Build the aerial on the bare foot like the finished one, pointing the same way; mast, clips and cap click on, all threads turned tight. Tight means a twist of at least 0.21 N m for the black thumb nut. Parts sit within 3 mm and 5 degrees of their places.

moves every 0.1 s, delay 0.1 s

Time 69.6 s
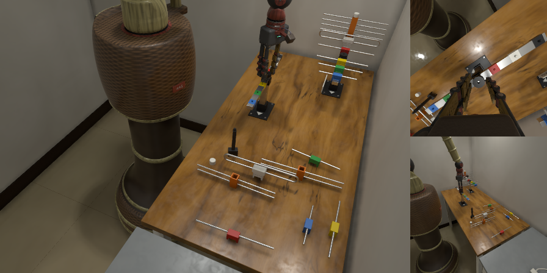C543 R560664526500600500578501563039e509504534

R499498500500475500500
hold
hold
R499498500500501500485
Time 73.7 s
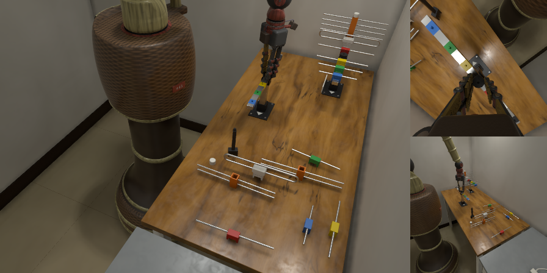C543 R560664526500600500463500593029e509504534

hold
Re491508501
Re491508501
R499499500500500499500
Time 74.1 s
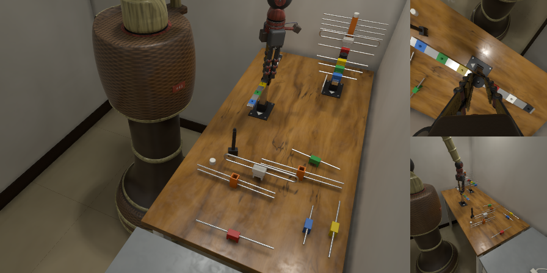C543 R560664526499600500484500599029e508504534

hold
hold
R499499500500500500510
hold
hold
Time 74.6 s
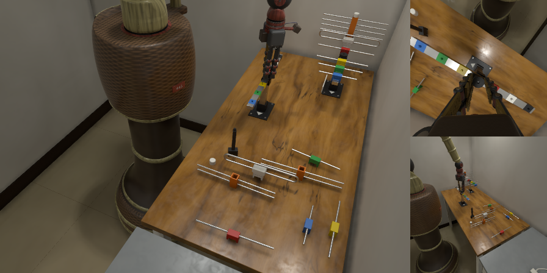C543 R560664526499600500485500599029e507505534

hold
hold
hold
R499498500500496500500
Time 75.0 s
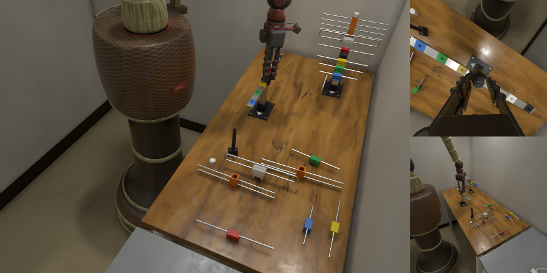C543 R561664526499600500485500599039e507506534

R498498500500477500500
R498498500500456500500
R498498500500444500500
R499498500500442500500
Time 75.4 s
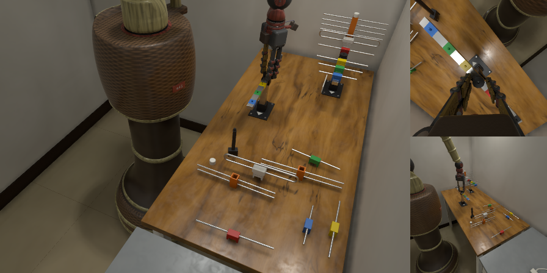C543 R560664526499600500448500585039e507505534

R499498500501442500500
R499498500501442500500
R498498500501441500500
R498499500500441500500
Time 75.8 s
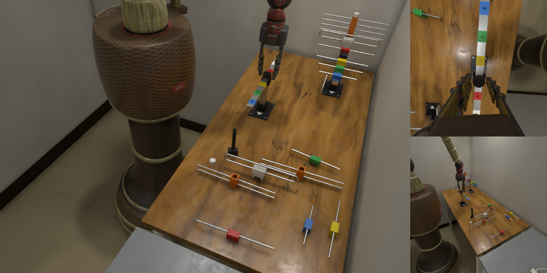C543 R561664526500600500402500522039e507505534

R498499500500441500500
R498499500501442500500
R498498500501442500500
R499498500501442500500
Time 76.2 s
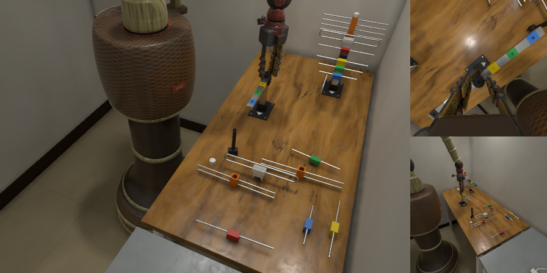C543 R560664526500600500417500445039e507505534

R499498500500441500500
R499498500500441500500
R498498500500441500500
R499498500501442500500
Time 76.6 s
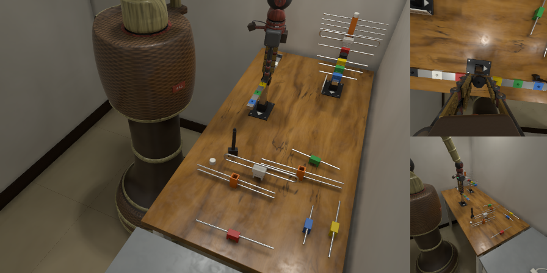C543 R561664526499600500483500401039e507505534

R499499500501442500500
R499498500500442500500
R498498500500441500500
R498498501500441500500
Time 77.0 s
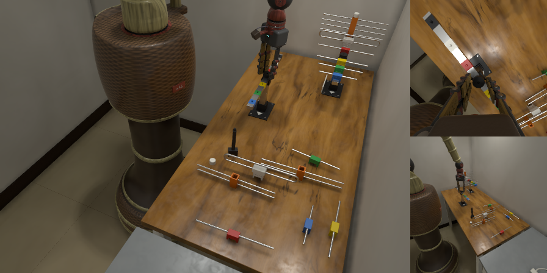C543 R561664526499600500550501414039e508505534

R499499500501441500500
R499499500501442500500
R499498499501442500500
R498498500500442500500
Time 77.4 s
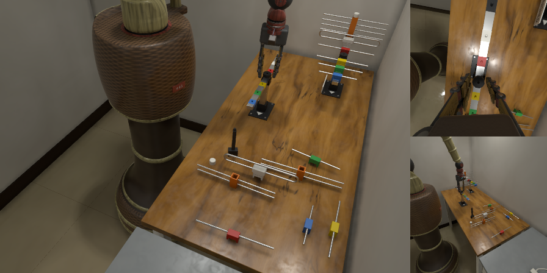C543 R561664526499600500597501477039e508505534

R498498500500441499500
R498498501500441500500
R499498500501442500500
R499498500501445500500
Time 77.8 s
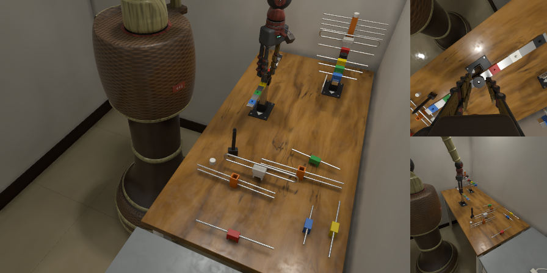C543 R560664526499600499578501563039e508505534

R499499500501464500500
R498499500500485500500
hold
R498498500500500500485
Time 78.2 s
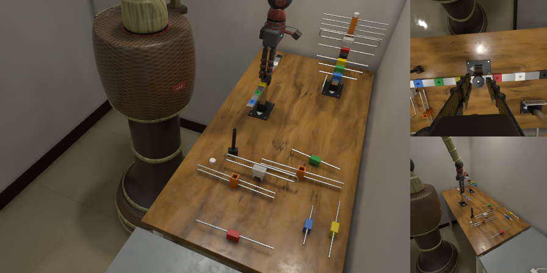C543 R561664526499600500545501589039e508505534

hold
hold
hold
hold
hold
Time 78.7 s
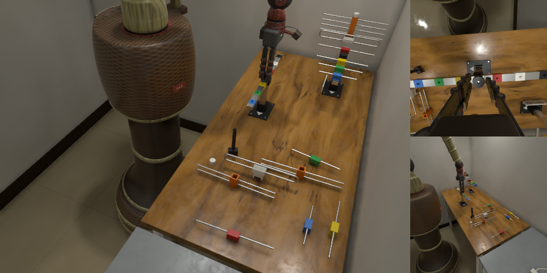C543 R561664526499600500545501589038e508505534

hold
hold
hold
R499499500500500499493
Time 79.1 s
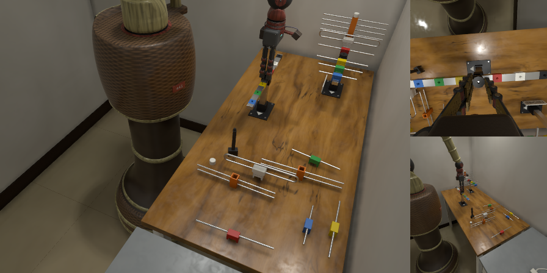C543 R561664526499600500545501589029e508505534

R499499500500504499504
R498499500500522500500
R498499500499543500500
R498499500499556500500
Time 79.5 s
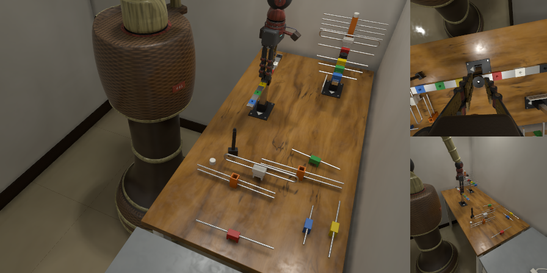C543 R561664526499600500561500579029e508505534

R498499501499559500500
R499499500500559500500
R499499500500558500500
R499499500500558500500
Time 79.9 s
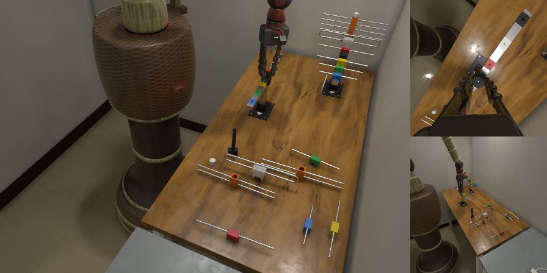C543 R561664526499600500599501511029e508505534

R499499501499559500500
R499499500499559500500
R499499500499559500500
R499499500499558499500
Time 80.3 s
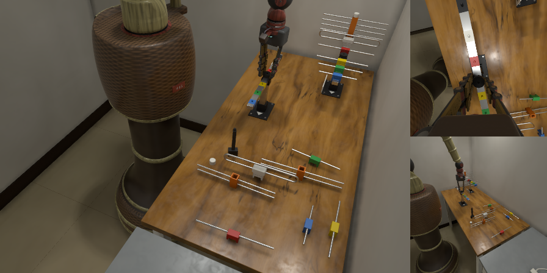C543 R561664526499600500577501436029e508505534

R499499500499558499500
R499499500499559500500
R499499500499559500500
R499499500499559500500
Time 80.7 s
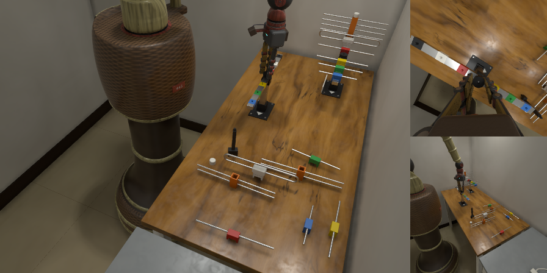C543 R561664526499600501506501400029e508505533

R499499500499558500500
R499499500499558500500
R499499500499559500500
R499499500499559500500
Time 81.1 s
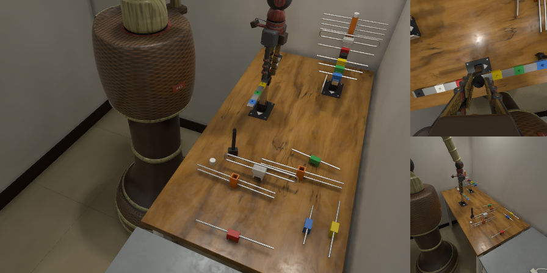C543 R561664526500600501440501420029e508505533

R499499500499559500500
R499499500499558500500
R499499500499558501500
R499499500499559501500
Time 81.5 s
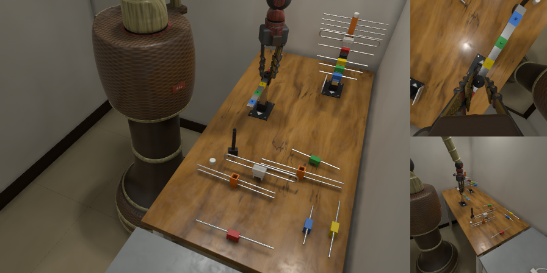C543 R561664526500600500400500498029e508505533

R499499500499559500500
R498499500499559500500
R498499500500559500500
R499499500499559500500
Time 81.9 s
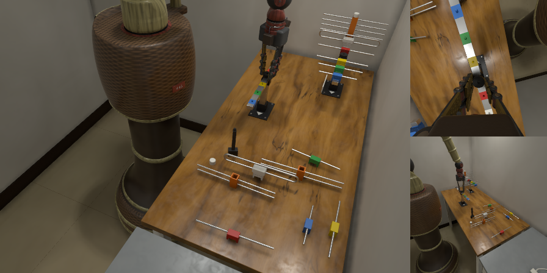C543 R561664526500600500429500571029e508505534

R499499500499555500500
R498499500499536500500
hold
hold
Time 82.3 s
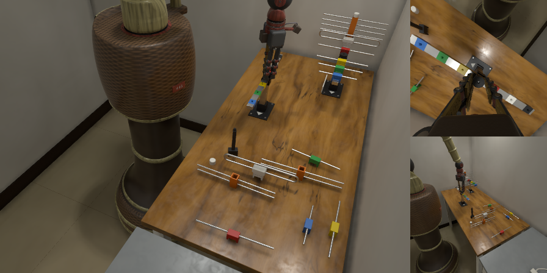C543 R561665526499600500482500598029e509505534

hold
R499499500499500500510
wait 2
Re494506501
hold
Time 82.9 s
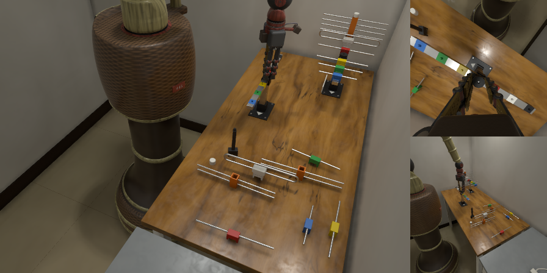C543 R561665526499600500484500599035e509505534

hold
R497498500500488500500
R498498500501467500500
R499498500501449499500
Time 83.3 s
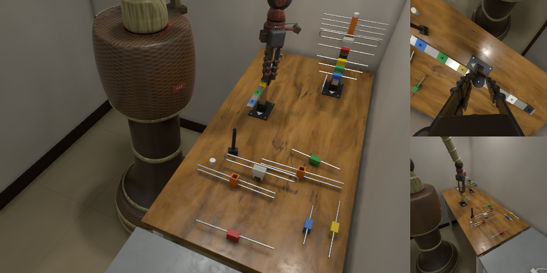C543 R561665526499600499483500599039e508505534

R499498500501442499500
R498499500500442500500
R498498500500442500500
R499498501501442500500
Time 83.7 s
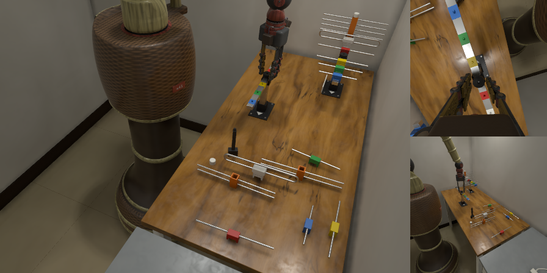C543 R561665526500600500419500558039e507505534

R499498500501441500500
R499499500501441500500
R498499500500441500500
R498498500500442500500
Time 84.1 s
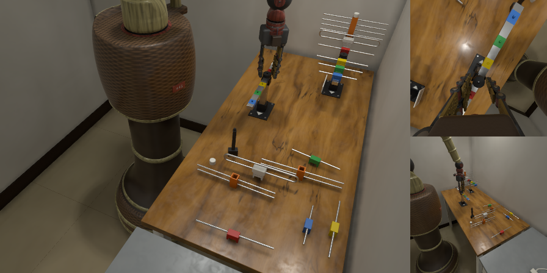C543 R561665526500600501402500482039e508505534

R498498500501442500500
R499498500501442500500
R499498500501441500500
R499498500501441500500
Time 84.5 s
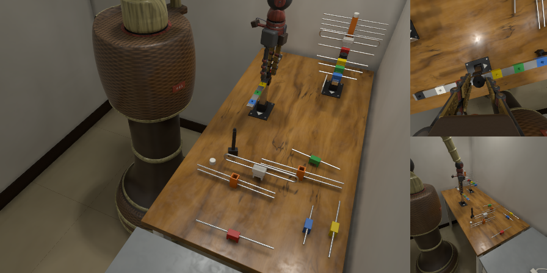C543 R560665526499600501437500422039e508505533

R499498500501441500500
R498499500500442499500
R498499500500442499500
R498499500501441500500
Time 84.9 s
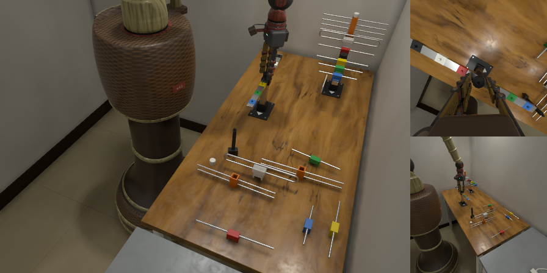C543 R561665526499600501523501403039e508505533

R499498500501441500500
R499498500501442500500
R498498500500442499500
R498498500500441499500
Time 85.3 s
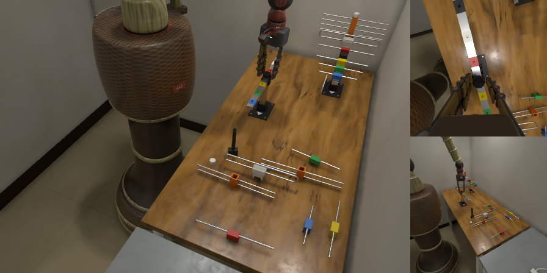C543 R561665526498600501586502449039e508505533

R498498501500441500500
R499498500500442500500
R499499500501442500500
R498499500501442500500
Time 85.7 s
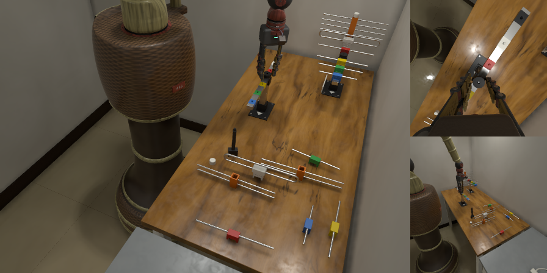C543 R561664526499600500596501527039e508505534

R499498500501441500500
R499498500500453500500
R498498500500475500500
R498499500
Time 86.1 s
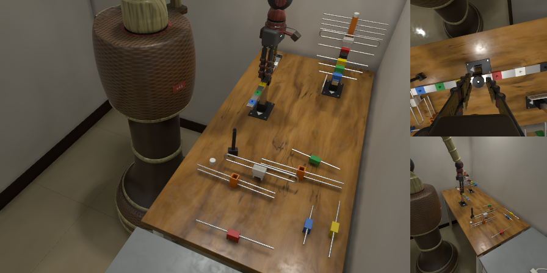C543 R561665526499600500551501586039e508505534

hold
R499499500500500499486
hold
R498498500500500500500
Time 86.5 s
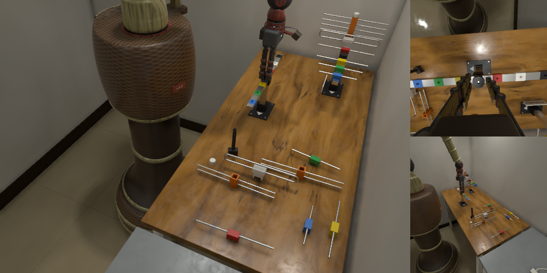C543 R561665526499600499545501589039e508505534

hold
R499498500
hold
hold
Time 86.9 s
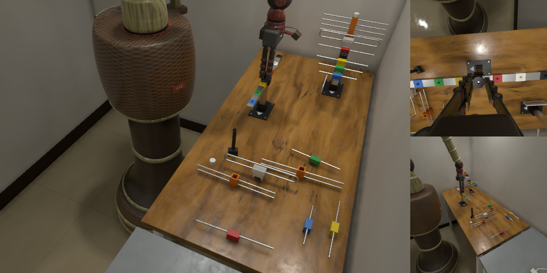C543 R560665526499600499545501589030e508505534

R499498500500500500492
R499498500500512500500
R499498500500534500504
R499498500499551499500
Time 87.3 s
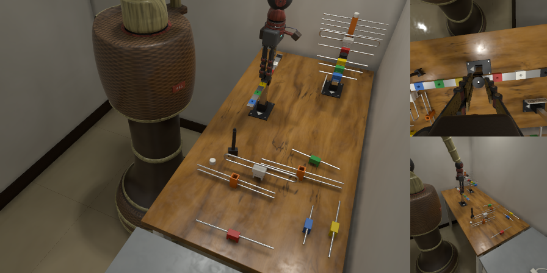C543 R561665526499600500554501584029e509505534

R499498500499558500500
R498498500499558500500
R498498500500558500500
R498498500499558500500
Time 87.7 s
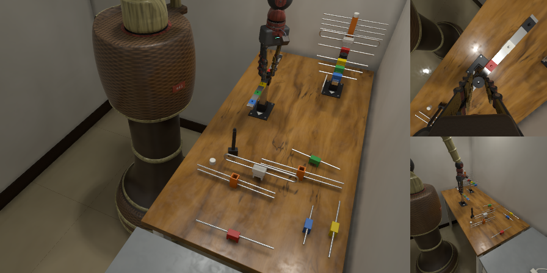C543 R561665526499600500595501531029e509505534

R498498500499559500500
R498498501499559500500
R499498500500559500500
R499498500500559500500
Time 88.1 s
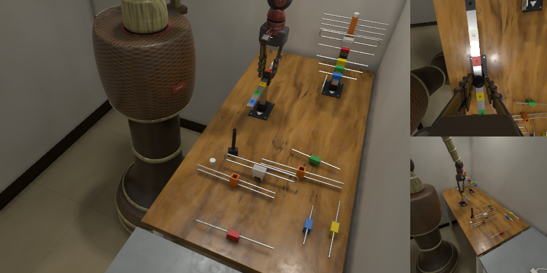C543 R561665526499600500583501444029e508505534

R499498501500559500500
R499498501499558500500
R499498501500558500500
R499498501500559500500
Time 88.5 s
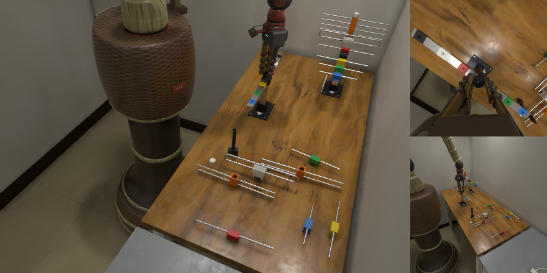C543 R560665526499600501526501404029e509505533

R499498501500559500500
R500498500500551500500
R499498500500487500500
hold
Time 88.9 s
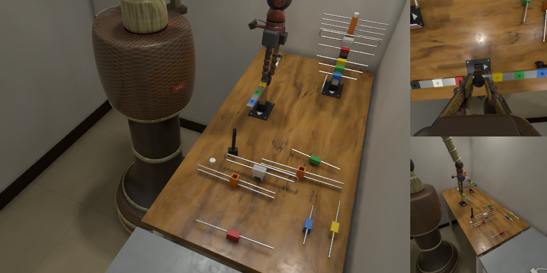C543 R560665526499600501449500414029e509505533

hold
hold
R499498500500498499504
R499498500500503499490
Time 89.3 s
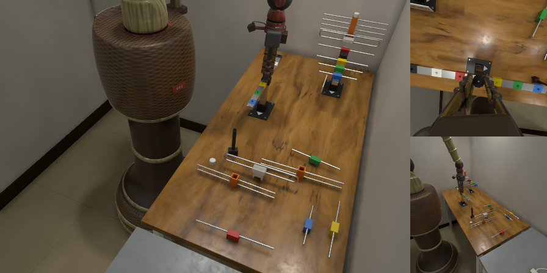C543 R560665526499600501478500403029e509505533

R499498500500517499500
R499498500500527500500
R499498500500522500500
hold
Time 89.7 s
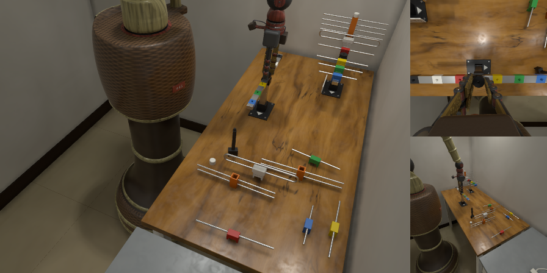C543 R560665526499600501457501410028e509505533

hold
hold
hold
R498498500500501500513
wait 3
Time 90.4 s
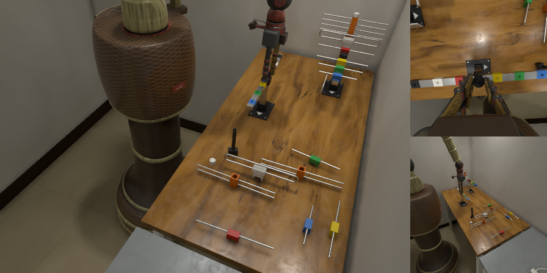C543 R560665526499600501454501411028e509505533

hold
R499499500
hold
hold
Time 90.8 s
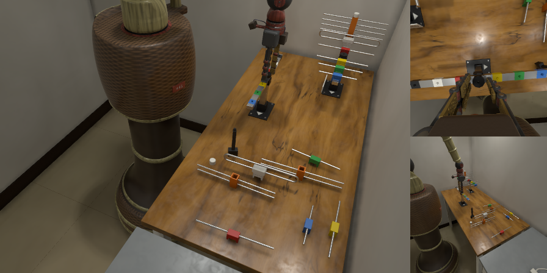C543 R560665526499600501453500412041e509505533

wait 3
R498498500
hold
R497498501
hold
hold
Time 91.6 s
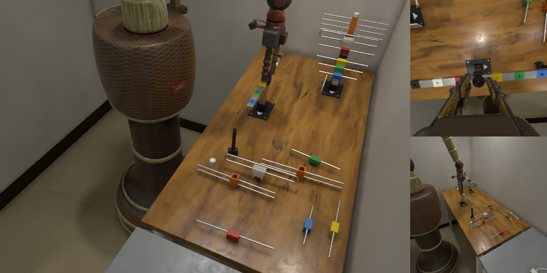C543 R560665526499600501453500412041e509505533

hold
R499491499
R500482497
R503476489499501498500
R506477480499502496504
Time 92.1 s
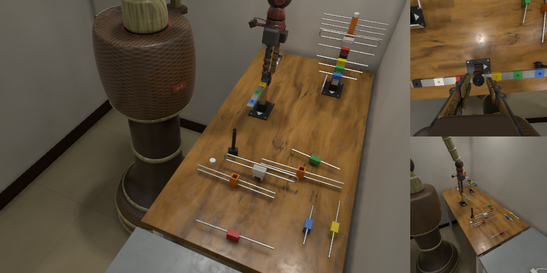C543 R560662525499600501453501412041e507503533

R512485465498505493500
R517493451497507490500
R521498439495508487500
R523498433493507484500
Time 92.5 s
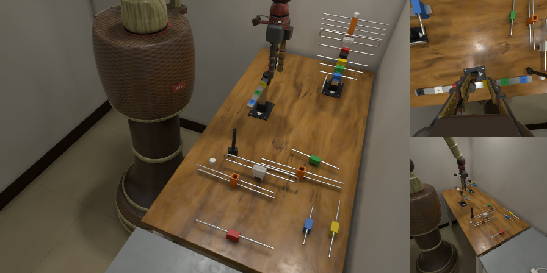C543 R565656513508600498448503414041e503500528

R523498431491506483500
R523498431489505483500
R523502434489504484500
R521507439489503486500
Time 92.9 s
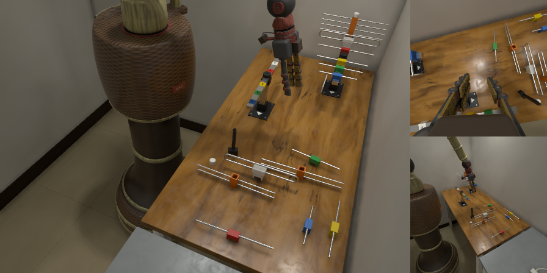C543 R575656486529595487442506419045e502503519

R518516446490502489500
R515524452490501491500
R509534463491501493500
R506541472492500494500
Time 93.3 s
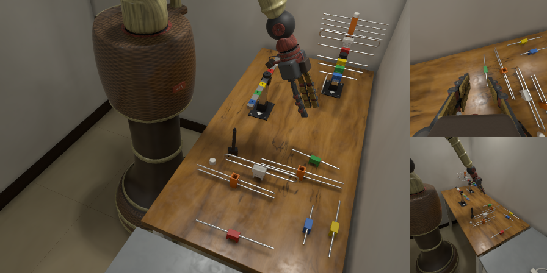C543 R583661466541588476441506420045e499518513

R502543482494499496500
R502527491
R500511497
R499500500
